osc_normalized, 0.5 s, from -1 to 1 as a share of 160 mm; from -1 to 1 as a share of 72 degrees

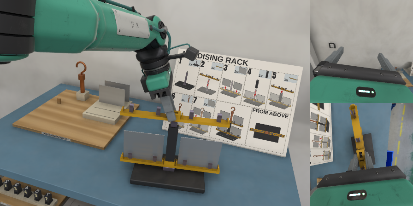R 263 -833 197, -1 -36 -93, -100 3 -1, 22. L 386 438 743, 94 -34 -7, -34 -94 -1, 110. Base. Camera -335 -818 529, 89 4 -46, 8 -99 7

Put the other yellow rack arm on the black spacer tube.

[-0.003, -0.003, -0.055, 0.000, 0.000, 0.000, 1.00, -0.002, -0.001, 0.001, 0.000, 0.000, 0.000, -1.00, 0.000, 0.000, 0.000]
